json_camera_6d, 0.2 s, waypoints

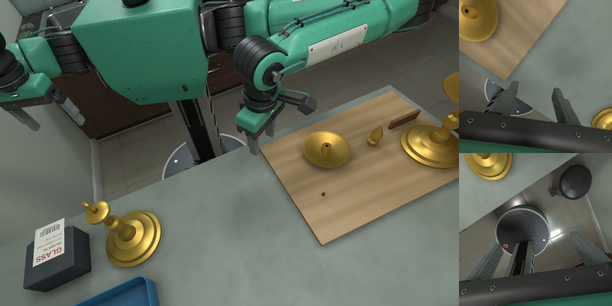R -423 -75 593, 14 58 80, -99 11 10, 110. L 77 -29 575, 13 59 80, -62 68 -40, 55. Camera 642, -13 -58 -80
{"right": {"position": [-0.423, -0.075, 0.593], "rotation": [0.030, 0.809, -0.587, -0.990, 0.107, 0.097], "gripper": 0.110}, "left": {"position": [0.077, -0.029, 0.575], "rotation": [0.776, 0.444, -0.448, -0.618, 0.677, -0.400], "gripper": 0.055}}

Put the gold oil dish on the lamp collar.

{"right": {"position": [-0.423, -0.075, 0.593], "rotation": [0.030, 0.809, -0.587, -0.989, 0.107, 0.097], "gripper": 0.110}, "left": {"position": [0.133, -0.043, 0.593], "rotation": [0.777, 0.441, -0.450, -0.616, 0.681, -0.396], "gripper": 0.055}}
